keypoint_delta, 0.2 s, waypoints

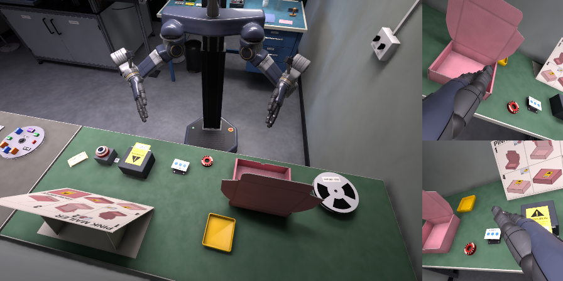R -230 596 651, 85 51 -10, -27 26 -93, 28, tips 55 104 75, 26 141 101, 4 153 102, -18 145 97, -40 123 85. L 211 595 628, -86 52 -1, -17 -26 95, 28, tips 55 -104 74, 26 -141 101, 4 -153 102, -18 -145 98, -39 -120 88. Base. Camera 1699, 1 81 59, 100 -1 0

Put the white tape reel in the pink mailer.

R500500500499501495502499504t500500500i500502497m501499500r500501499 L500500500500499504501501495t500500500i501497496m500501501r500500500l500498497 B519550488
